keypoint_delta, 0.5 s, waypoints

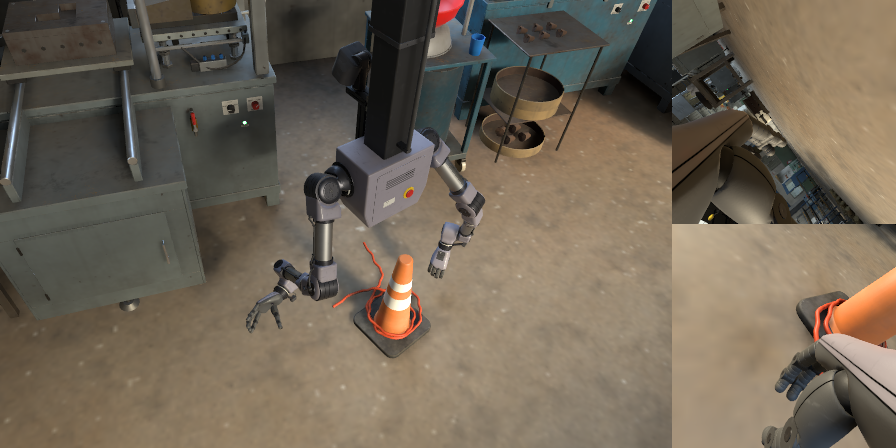R 574 1914 1531, 9 98 19, -38 21 -90, 36, tips 15 21 124, 23 73 125, 5 73 125, -13 73 122, -34 73 109. L -203 1746 1094, 4 15 -99, 98 -19 1, 96, tips 15 12 123, 26 -105 124, 5 -106 125, -16 -106 122, -40 -102 103. Base. Camera 2003, 3 72 69, 100 -4 0

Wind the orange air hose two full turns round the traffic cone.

R466503488493506485493499497t500504500i500498500m500499500r500496500l501496500 L497499499501501500501500500 B500500500
